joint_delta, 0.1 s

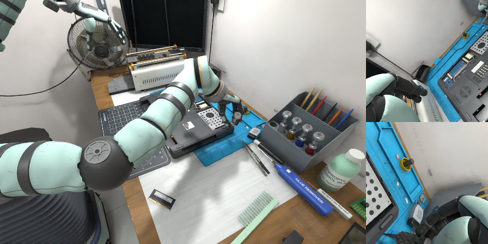R joints 96 52 -55 62 73 -90 53, 774 -301 85, -1 -34 -94, 100 -3 0, 14, tips 14 27 104, 20 53 105, 6 54 105. L joints 147 54 -86 106 124 -102 116, 523 22 273, 0 0 -100, -100 0 0, 81, tips 13 10 103, 18 -89 104, 3 -90 105. Torso joints 84. Camera 449 -592 477, 35 64 -68, 87 -49 -2

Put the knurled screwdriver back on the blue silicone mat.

R485513538493546537485486t500505499i500498500m500497499
